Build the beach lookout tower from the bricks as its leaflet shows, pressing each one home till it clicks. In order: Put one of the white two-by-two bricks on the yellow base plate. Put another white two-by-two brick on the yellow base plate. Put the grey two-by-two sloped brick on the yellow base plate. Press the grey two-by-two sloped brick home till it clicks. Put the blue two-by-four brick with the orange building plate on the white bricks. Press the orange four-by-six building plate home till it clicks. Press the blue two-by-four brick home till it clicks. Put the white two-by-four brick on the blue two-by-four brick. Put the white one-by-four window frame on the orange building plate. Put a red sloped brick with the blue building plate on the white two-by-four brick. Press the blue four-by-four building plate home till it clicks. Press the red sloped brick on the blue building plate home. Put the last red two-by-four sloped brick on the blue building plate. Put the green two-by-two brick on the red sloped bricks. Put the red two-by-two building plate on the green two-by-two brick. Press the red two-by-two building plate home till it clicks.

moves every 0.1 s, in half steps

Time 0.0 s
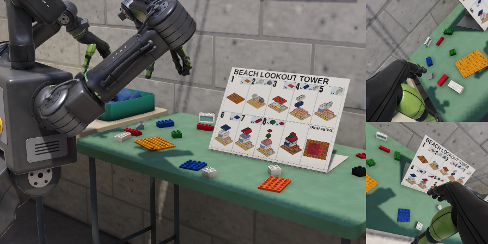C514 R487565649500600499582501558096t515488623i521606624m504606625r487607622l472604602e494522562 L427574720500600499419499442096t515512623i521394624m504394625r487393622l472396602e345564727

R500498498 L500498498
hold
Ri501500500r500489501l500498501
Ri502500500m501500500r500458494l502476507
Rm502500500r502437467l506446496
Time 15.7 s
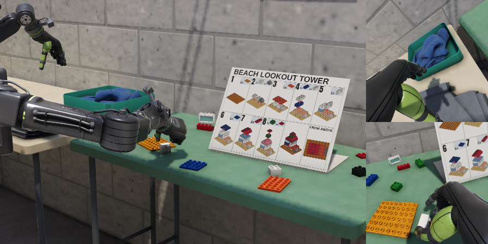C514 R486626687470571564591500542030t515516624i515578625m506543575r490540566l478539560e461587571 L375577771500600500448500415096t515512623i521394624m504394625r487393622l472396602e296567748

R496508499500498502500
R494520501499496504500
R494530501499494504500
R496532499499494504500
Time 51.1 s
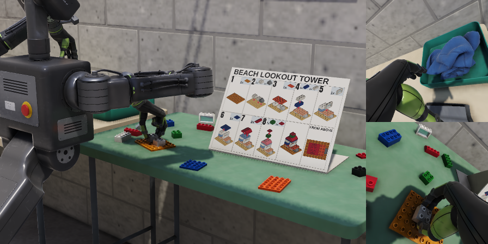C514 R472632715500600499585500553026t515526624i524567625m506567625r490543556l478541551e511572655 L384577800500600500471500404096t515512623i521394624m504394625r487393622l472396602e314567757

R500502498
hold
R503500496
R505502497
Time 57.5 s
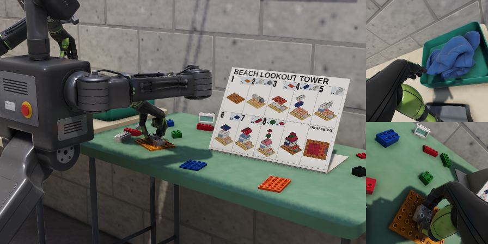C514 R472632716501600500586499550025t515527624i523567625m506567625r490543556l478542551e510574656 L384577800500600500471500404096t515512623i521394624m504394625r487393622l472396602e314567757

R499512494
R499514494
R497518493
R497518491
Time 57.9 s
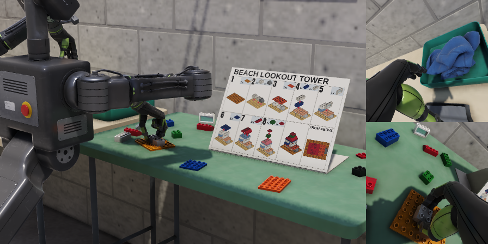C514 R472633716502600501586498550025t515527624i523567625m506567625r490543556l478542551e510575656 L384577799500600500471500404096t515512623i521394624m504394625r487393622l472396602e314567757

R497520491
R497524491
R498528489
R498528489
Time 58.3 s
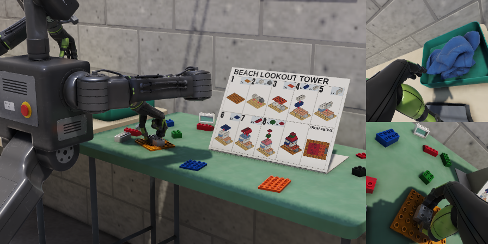C514 R472633715502600502586497550025t515528623i523568625m506568624r490543556l478542551e510575656 L384577799500600500471500404096t515512623i521394624m504394625r487393622l472396602e314567757

R502500498500500500500
R502498498498500502500
hold
hold
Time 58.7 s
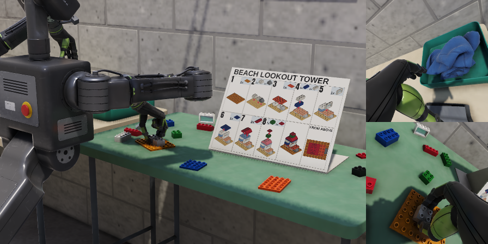C514 R472633715501600501586498550025t515527624i523568625m506567625r490543556l478542551e511575656 L384577799500600500471500404096t515512623i521394624m504394625r487393622l472396602e314567757

R499502496
hold
R500498498
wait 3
Rt503530489i499484496m500485495
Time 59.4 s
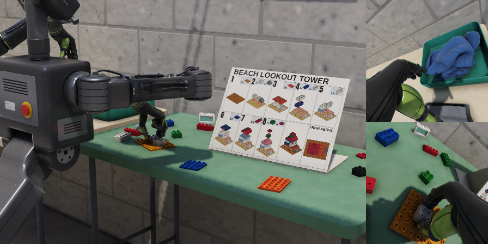C514 R472633715501600501586499550025t515527624i523568625m506567625r490543556l478542551e511575656 L384577799500600500471500404096t515512623i521394624m504394625r487393622l472396602e314567757

Rt501513497i500493499m500493498
Rt500499500i500501500m500501500
Rt500498500i499503500m499503500
Rt500496500i499505500m500504500
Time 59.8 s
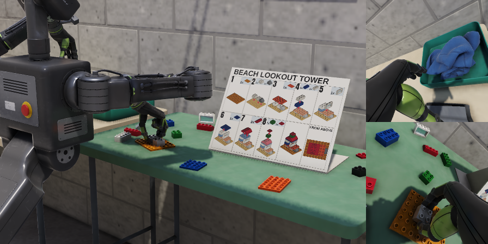C514 R472633716501600501586499550031t515524624i523570625m506570625r490543556l478542551e511575656 L384577800500600500471500404096t515512623i521394624m504394625r487393622l472396602e314567757

Rt500493500i500507500m500507500r500498503l501498502
Ri501504500m500504500r500499503l500499502
Rt500497500i501501500m500502500r500498506l500499504
Rr500500504l500499503
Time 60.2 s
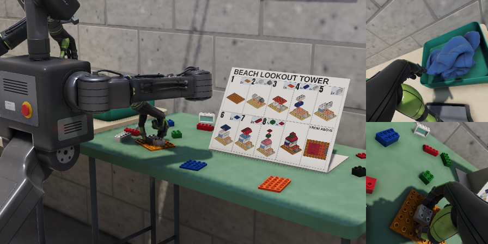C514 R472633715501600501586499550041t515519624i524575625m506575625r490541561l478541554e510575656 L384577800500600500471500404096t515512623i521394624m504394625r487393622l472396602e314567757

R501486496498500500500r500499503l501498504
R499474496r500500502l501499504
R499464496r500500502l501499503e500468500
R499460496r500500502e498450500
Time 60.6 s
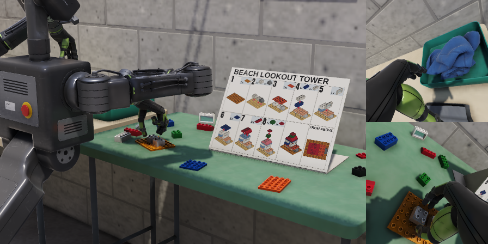C514 R472628715501600500586499550041t515519624i524575625m506575625r490541564l479539559e510572656 L384577800500600500471500404096t515512623i521394624m504394625r487393622l472396602e314568757

R501470496r500500502l500500501e496462501
R500486498
R500498498r500499501
hold
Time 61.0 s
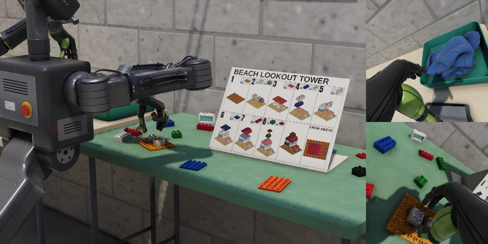C514 R472625715501600500586499550041t515519624i524575625m506575625r490540566l478539560e510567656 L384577800500600500471500404096t515512623i521394624m504394625r487393622l472396602e314567757

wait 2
Ri500501500
Rt500495501i499507501m500492497
Rt500484502i496518502m499476482
Rt500475500i495524500m499473465
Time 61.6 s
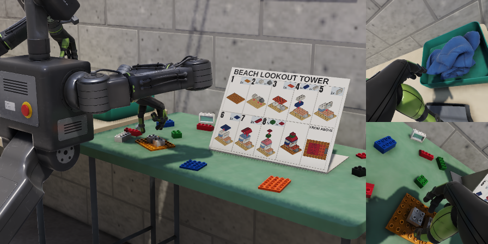C514 R472625715501600500586499550050t515507626i521589628m505556612r490540566l478539560e510567656 L384577800500600500471500404096t515512623i521394624m504394625r487393622l472396602e314567757

Rt501476498i494522497m501481460
Ri495512496
Rm501499487
Rm500499494
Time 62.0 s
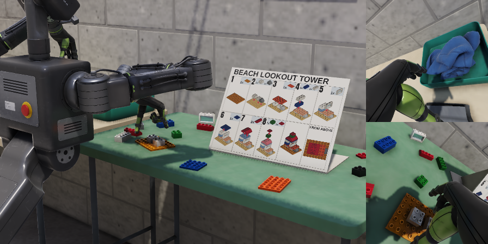C514 R472625715501600500586499550072t515488623i516606623m506544577r490540566l478539560e510567656 L384577800500600500471500404096t515512623i521394624m504394625r487393622l472396602e314567757

Rt500499500m500499496
hold
R499496504t500511501i500485502m500500499
R493486519500496500500t500513501i500481502
